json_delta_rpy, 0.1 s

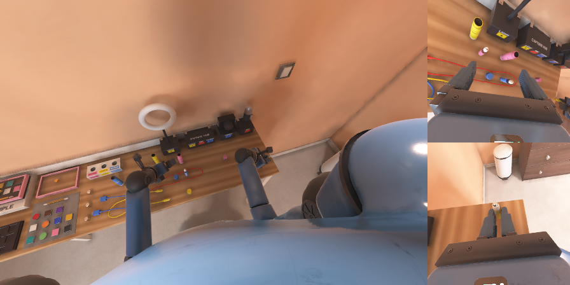R 388 -411 863, 4 -74 -67, -100 -6 0, 15. L 469 106 939, 54 -28 -80, 6 -93 37, 94. Base. Camera 96 -21 1656, 51 -16 -85, -30 -95 0

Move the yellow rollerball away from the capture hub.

{"right": {"position": {"x": 0.3, "y": 0.0, "z": -3.9}, "grip": 0.14}}
